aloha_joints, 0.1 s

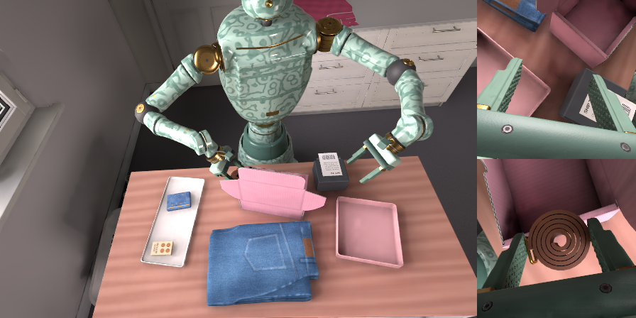R joints 39 65 -44 123 -124 69 -31, 438 -219 128, 28 50 -82, 85 -53 -3, 64. L joints 85 41 -73 74 -91 85 -83, 593 167 236, 6 -67 -74, -100 -9 0, 71. Torso joints 315. Base. Camera 1026 -255 1038, -59 5 -81, 20 97 -9
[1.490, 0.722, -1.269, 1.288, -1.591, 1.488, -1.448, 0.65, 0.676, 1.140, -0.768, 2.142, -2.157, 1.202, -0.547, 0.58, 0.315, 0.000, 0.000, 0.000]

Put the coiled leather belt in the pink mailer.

[1.490, 0.722, -1.269, 1.287, -1.590, 1.488, -1.449, 0.65, 0.794, 0.958, -0.855, 2.093, -2.289, 1.314, -0.519, 0.49, 0.315, 0.000, 0.000, 0.000]
